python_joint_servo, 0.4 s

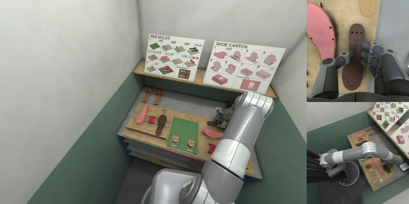R joints 29 64 -5 68 1 61 -50, 647 -313 849, 3 17 -99, 99 -16 0, 21, tips 0 -25 176, 30 20 178, 0 20 178, -30 22 178. Torso joints 841. Base. Camera 19 168 1710, 67 10 -73, 15 -99 0
arm.servo_j([0.505, 1.125, -0.088, 1.190, 0.014, 1.073, -0.874])
arm.gripper.move(0.021)
arm.move_thumb(0.000, -0.025, 0.176)
arm.move_index(0.030, 0.020, 0.178)
arm.move_middle(0.000, 0.020, 0.178)
arm.move_ring(-0.030, 0.022, 0.178)
torso.move(0.841)
base.move(0.000, 0.000, 0.000)

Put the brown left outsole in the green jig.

arm.servo_j([0.494, 0.993, -0.025, 1.347, -0.057, 1.101, -1.053])
arm.gripper.move(0.006)
arm.move_thumb(0.000, -0.007, 0.169)
arm.move_index(0.030, 0.011, 0.175)
arm.move_middle(0.000, 0.011, 0.175)
arm.move_ring(-0.030, 0.013, 0.175)
